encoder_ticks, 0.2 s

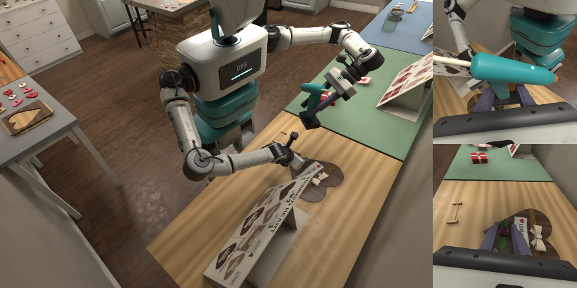R joints 70 22 -102 95 -96 29 -20, 412 115 53, 3 70 -71, 100 -4 0, 36. L joints 80 62 -74 105 -48 87 -76, 353 162 277, -35 -63 -70, -87 50 -1, 49. Torso joints 392. Base. Camera 731 -514 912, -56 35 -75, 61 79 -9
2847,2300,886,3123,960,2380,1816,36,2962,2759,1206,3245,1504,3035,1182,49,392,0,0,2048

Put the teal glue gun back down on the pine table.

2881,2319,902,3162,955,2405,1860,60,2963,2759,1207,3245,1504,3035,1183,48,392,0,0,2048
